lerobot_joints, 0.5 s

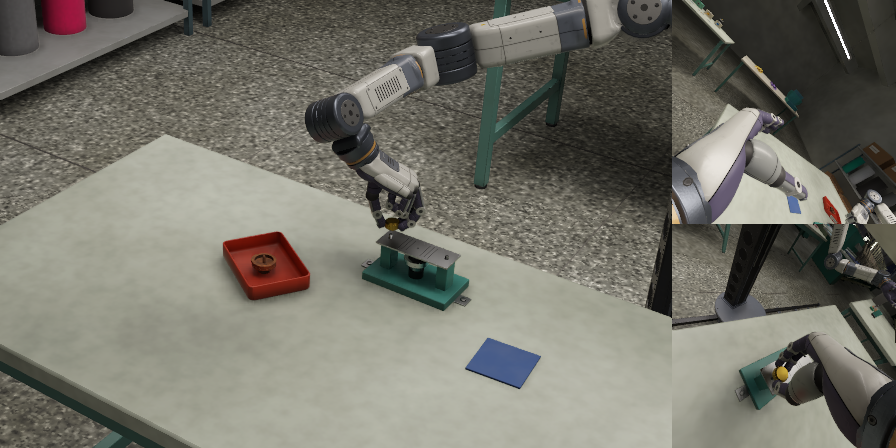R joints 27 72 -19 60 103 -110 -120, 389 -586 105, 0 0 -100, -23 97 0, 19, tips 15 30 124, 24 64 126, 6 64 125, -10 43 56, -22 42 51. L joints 31 17 -9 89 93 -53 30, 634 83 284, -8 -100 0, -99 8 -7, 96, tips 15 12 123, 21 -106 124, 4 -106 125, -13 -107 122, -28 -104 102. Torso joints 723. Base. Camera 1983 -362 1082, -84 -17 -52, -22 97 4
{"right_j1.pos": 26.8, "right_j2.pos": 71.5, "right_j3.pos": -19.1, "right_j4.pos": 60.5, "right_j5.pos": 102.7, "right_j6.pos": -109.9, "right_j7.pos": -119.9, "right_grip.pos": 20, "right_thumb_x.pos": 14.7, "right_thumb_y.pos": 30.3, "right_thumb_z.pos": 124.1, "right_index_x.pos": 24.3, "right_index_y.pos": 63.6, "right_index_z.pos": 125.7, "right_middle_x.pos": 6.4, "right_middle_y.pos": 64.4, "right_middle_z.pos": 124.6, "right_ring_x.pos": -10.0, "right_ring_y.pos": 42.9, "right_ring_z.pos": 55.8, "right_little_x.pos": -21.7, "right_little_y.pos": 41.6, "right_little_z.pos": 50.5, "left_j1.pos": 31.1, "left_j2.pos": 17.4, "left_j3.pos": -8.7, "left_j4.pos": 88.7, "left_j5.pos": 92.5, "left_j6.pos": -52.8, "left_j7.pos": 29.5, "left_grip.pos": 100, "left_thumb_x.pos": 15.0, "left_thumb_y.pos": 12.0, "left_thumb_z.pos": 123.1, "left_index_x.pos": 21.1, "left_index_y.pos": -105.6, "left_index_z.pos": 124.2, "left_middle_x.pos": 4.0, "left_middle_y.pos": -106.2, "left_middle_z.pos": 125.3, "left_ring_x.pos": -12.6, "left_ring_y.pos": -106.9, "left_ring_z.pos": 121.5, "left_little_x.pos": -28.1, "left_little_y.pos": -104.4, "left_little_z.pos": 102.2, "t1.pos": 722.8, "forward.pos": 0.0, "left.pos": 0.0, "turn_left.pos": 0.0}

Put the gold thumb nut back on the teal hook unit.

{"right_j1.pos": 26.2, "right_j2.pos": 71.0, "right_j3.pos": -19.2, "right_j4.pos": 60.0, "right_j5.pos": 102.2, "right_j6.pos": -109.2, "right_j7.pos": -120.6, "right_grip.pos": 4, "right_thumb_x.pos": 15.8, "right_thumb_y.pos": 38.3, "right_thumb_z.pos": 122.1, "right_index_x.pos": 23.4, "right_index_y.pos": 57.8, "right_index_z.pos": 124.2, "right_middle_x.pos": 6.3, "right_middle_y.pos": 61.4, "right_middle_z.pos": 123.6, "right_ring_x.pos": -10.1, "right_ring_y.pos": 43.2, "right_ring_z.pos": 55.6, "right_little_x.pos": -21.0, "right_little_y.pos": 40.9, "right_little_z.pos": 51.0, "left_j1.pos": 31.1, "left_j2.pos": 17.4, "left_j3.pos": -8.7, "left_j4.pos": 88.7, "left_j5.pos": 92.5, "left_j6.pos": -52.8, "left_j7.pos": 29.5, "left_grip.pos": 100, "left_thumb_x.pos": 15.0, "left_thumb_y.pos": 12.0, "left_thumb_z.pos": 123.1, "left_index_x.pos": 21.1, "left_index_y.pos": -105.6, "left_index_z.pos": 124.2, "left_middle_x.pos": 4.0, "left_middle_y.pos": -106.2, "left_middle_z.pos": 125.3, "left_ring_x.pos": -12.6, "left_ring_y.pos": -106.9, "left_ring_z.pos": 121.5, "left_little_x.pos": -28.1, "left_little_y.pos": -104.4, "left_little_z.pos": 102.2, "t1.pos": 722.8, "forward.pos": 0.0, "left.pos": 0.0, "turn_left.pos": 0.0}
